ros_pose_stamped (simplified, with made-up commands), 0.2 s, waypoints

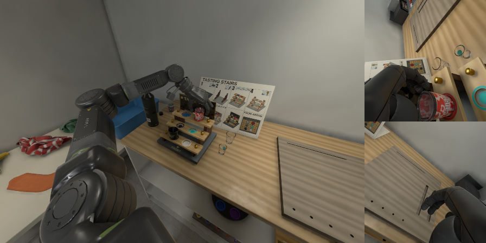R 399 -299 234, 8 2 -100, 96 26 9, 61, tips 14 9 124, 24 85 126, 6 85 125, -10 40 66, -21 39 60. L 501 391 188, 31 15 -94, -44 90 0, 62, tips 15 -8 124, 24 -85 125, 7 -85 126, -10 -41 66, -22 -39 58. Base. Head 46 34. Camera 75 64 512, 55 59 -59, 72 -70 -3
right_pose: {position: {x: 0.3995, y: -0.2992, z: 0.2343}, orientation: {x: 0.609, y: 0.792, z: 0.035, w: 0.027}}
right_gripper: {position: 0.0615}
right_thumb: {thumb_x: 0.0145, thumb_y: 0.0087, thumb_z: 0.1244}
right_index: {index_x: 0.0241, index_y: 0.0851, index_z: 0.1258}
right_middle: {middle_x: 0.0065, middle_y: 0.0852, middle_z: 0.1252}
right_ring: {ring_x: -0.0098, ring_y: 0.0402, ring_z: 0.0661}
right_little: {little_x: -0.0214, little_y: 0.0391, little_z: 0.0598}
left_pose: {position: {x: 0.5008, y: 0.3909, z: 0.1878}, orientation: {x: -0.221, y: 0.959, z: 0.040, w: 0.171}}
left_gripper: {position: 0.0619}
left_thumb: {thumb_x: 0.0148, thumb_y: -0.0082, thumb_z: 0.1244}
left_index: {index_x: 0.0240, index_y: -0.0848, index_z: 0.1255}
left_middle: {middle_x: 0.0066, middle_y: -0.0854, middle_z: 0.1255}
left_ring: {ring_x: -0.0100, ring_y: -0.0406, ring_z: 0.0658}
left_little: {little_x: -0.0215, little_y: -0.0391, little_z: 0.0582}
base: {forward: 0.0000, left: 0.0000, turn_left: 0.000}
head: {pan: 0.800, tilt: 0.602}

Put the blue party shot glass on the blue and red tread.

right_pose: {position: {x: 0.3994, y: -0.2994, z: 0.2343}, orientation: {x: 0.609, y: 0.792, z: 0.035, w: 0.026}}
right_gripper: {position: 0.0617}
right_thumb: {thumb_x: 0.0145, thumb_y: 0.0082, thumb_z: 0.1244}
right_index: {index_x: 0.0241, index_y: 0.0852, index_z: 0.1258}
right_middle: {middle_x: 0.0064, middle_y: 0.0854, middle_z: 0.1252}
right_ring: {ring_x: -0.0098, ring_y: 0.0402, ring_z: 0.0660}
right_little: {little_x: -0.0211, little_y: 0.0392, little_z: 0.0593}
left_pose: {position: {x: 0.5003, y: 0.3906, z: 0.2059}, orientation: {x: -0.221, y: 0.959, z: 0.040, w: 0.171}}
left_gripper: {position: 0.0623}
left_index: {index_x: 0.0240, index_y: -0.0850, index_z: 0.1255}
left_middle: {middle_x: 0.0060, middle_y: -0.0860, middle_z: 0.1255}
left_ring: {ring_x: -0.0101, ring_y: -0.0406, ring_z: 0.0660}
left_little: {little_x: -0.0206, little_y: -0.0390, little_z: 0.0592}
